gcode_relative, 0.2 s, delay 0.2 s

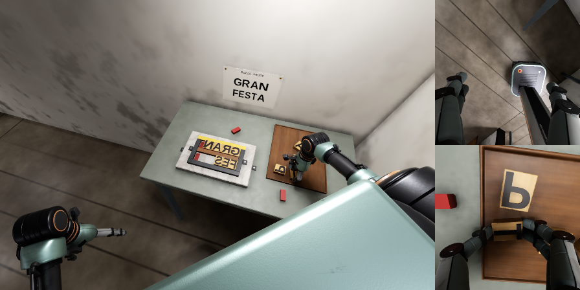R 344 -516 890, 0 0 -100, 85 -53 0, 48, tips 0 -33 146, 12 32 147, -12 32 147. L 363 279 1001, 0 0 -100, 0 -100 0, 126, tips 0 75 145, 12 -74 147, -12 -74 147. Base. Camera 119 -31 1676, 53 -24 -81, -41 -91 0

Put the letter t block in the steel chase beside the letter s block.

T1 G91 G1 X0.4 Y0.6 Z5.2 A0.0 B0.0 C0.0 S30.2
